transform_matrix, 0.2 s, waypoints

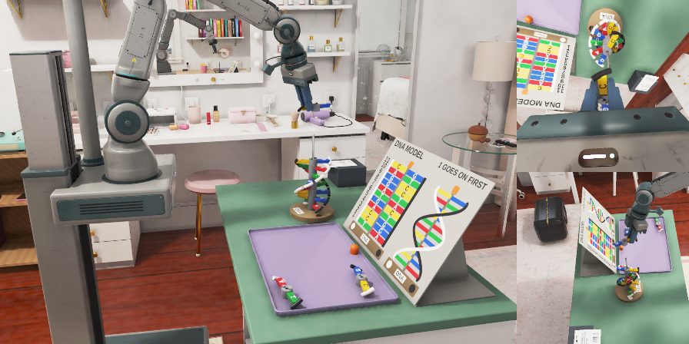R 566 15 1102, 29 11 -95, -37 93 0, 13. Base. Camera 259 -1268 1319, 12 95 -30, 99 -13 -2
matrix: -0.884 -0.367 0.290 0.566 -0.349 0.930 0.114 0.015 -0.311 -0.001 -0.950 1.102; gripper: 0.013
base: 0.000 0.000 0.000

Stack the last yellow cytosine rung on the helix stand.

matrix: -0.849 -0.447 0.282 0.570 -0.422 0.895 0.146 0.027 -0.318 0.005 -0.948 1.102; gripper: 0.000
